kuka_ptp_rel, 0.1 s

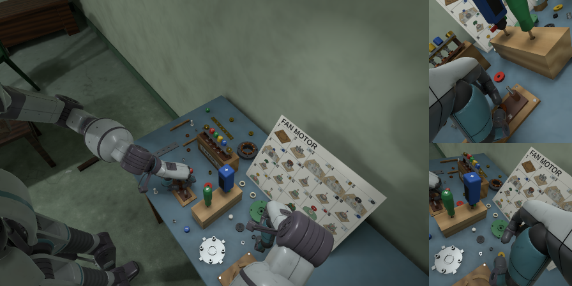R joints 24 53 -4 108 78 -91 -10, 535 -384 228, -30 7 -95, 76 62 -20, 15, tips 24 33 133, 26 83 135, 8 54 93. L joints 34 34 -67 124 3 -78 58, 457 -19 28, 4 -1 -100, -96 29 -4, 2, tips 24 -41 134, 27 -71 135, 9 -55 84. Torso joints 561. Base. Camera 286 -554 999, 32 53 -79, 84 -55 -2

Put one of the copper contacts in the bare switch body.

R: GRIP(15.5)
L: PTP_REL {A1 -0.15, A2 0.01, A3 -0.04, A4 -0.23, A5 -0.17, A6 0.29, A7 0.03}
L: GRIP(0.0)
